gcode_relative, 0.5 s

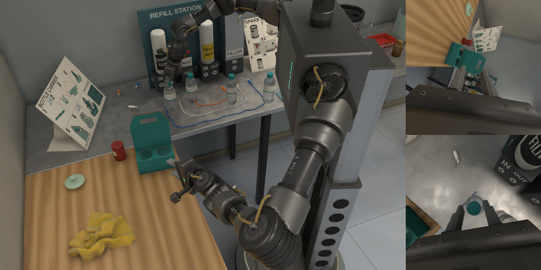R 585 -519 167, 33 -10 -94, -29 -96 0, 44. L 503 170 281, 60 -71 -37, 24 -29 93, 36. Base. Camera 359 988 1144, 4 -75 -66, -100 0 -5

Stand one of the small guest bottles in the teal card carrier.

T1 G91 G1 X0.4 Y-0.1 Z-1.1 A-0.2 B0.1 C0.0 S24.4
